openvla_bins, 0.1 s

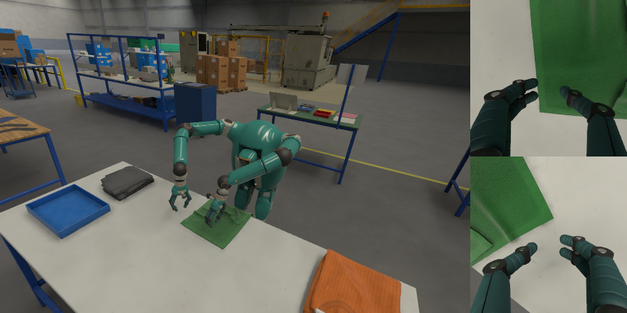R -302 277 1239, -9 90 42, -86 14 -49, 35, tips 0 -27 146, 12 26 147, -12 25 147. L -111 335 1149, -27 90 34, 62 -11 78, 33, tips 0 26 145, 12 -24 146, -12 -24 146. Base. Camera 909, 5 -89 -45

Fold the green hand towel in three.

133 130 127 129 116 122 71 128 128 128 128 128 128 128 128 128 134 133 123 130 127 124 69 128 128 128 128 128 128 128 128 128 128 128 128
